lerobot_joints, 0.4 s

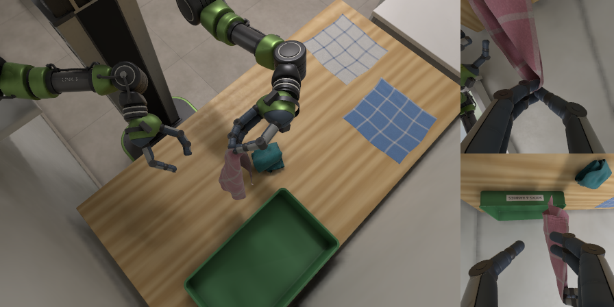R joints -50 -29 120 -69 -84 -22, 413 -106 1041, 87 16 -46, -18 98 0, 40, tips 0 -29 146, 12 28 146, -12 28 146. L joints -1 2 105 87 -53 166, 535 -13 1200, 1 -98 -21, 88 -9 46, 0, tips 0 4 143, 12 -2 147, -12 -2 146. Torso joints 784. Base. Camera 675 -167 1750, -24 23 -94, 68 74 1
{"right_j1.pos": -50.1, "right_j2.pos": -28.9, "right_j3.pos": 119.5, "right_j4.pos": -69.0, "right_j5.pos": -84.0, "right_j6.pos": -21.5, "right_grip.pos": 32, "right_thumb_x.pos": 0.0, "right_thumb_y.pos": -29.1, "right_thumb_z.pos": 145.8, "right_index_x.pos": 11.5, "right_index_y.pos": 27.8, "right_index_z.pos": 146.5, "right_middle_x.pos": -11.5, "right_middle_y.pos": 28.0, "right_middle_z.pos": 146.4, "left_j1.pos": -1.3, "left_j2.pos": 1.9, "left_j3.pos": 104.8, "left_j4.pos": 87.2, "left_j5.pos": -52.6, "left_j6.pos": 165.6, "left_grip.pos": 0, "left_thumb_x.pos": 0.0, "left_thumb_y.pos": 3.7, "left_thumb_z.pos": 143.5, "left_index_x.pos": 11.5, "left_index_y.pos": -2.0, "left_index_z.pos": 146.6, "left_middle_x.pos": -11.5, "left_middle_y.pos": -2.3, "left_middle_z.pos": 146.0, "t1.pos": 784.2, "forward.pos": 0.0, "left.pos": 0.0, "turn_left.pos": 0.0}

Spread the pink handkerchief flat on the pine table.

{"right_j1.pos": -50.1, "right_j2.pos": -28.9, "right_j3.pos": 119.5, "right_j4.pos": -69.0, "right_j5.pos": -83.9, "right_j6.pos": -21.5, "right_grip.pos": 32, "right_thumb_x.pos": 0.0, "right_thumb_y.pos": -29.1, "right_thumb_z.pos": 145.9, "right_index_x.pos": 11.5, "right_index_y.pos": 27.7, "right_index_z.pos": 146.6, "right_middle_x.pos": -11.5, "right_middle_y.pos": 28.1, "right_middle_z.pos": 146.3, "left_j1.pos": -1.3, "left_j2.pos": 1.9, "left_j3.pos": 104.8, "left_j4.pos": 87.2, "left_j5.pos": -52.6, "left_j6.pos": 165.6, "left_grip.pos": 0, "left_thumb_x.pos": 0.0, "left_thumb_y.pos": -17.1, "left_thumb_z.pos": 131.0, "left_index_x.pos": 11.5, "left_index_y.pos": 17.7, "left_index_z.pos": 135.5, "left_middle_x.pos": -11.5, "left_middle_y.pos": 15.8, "left_middle_z.pos": 135.4, "t1.pos": 784.2, "forward.pos": -0.1, "left.pos": 0.0, "turn_left.pos": 0.0}
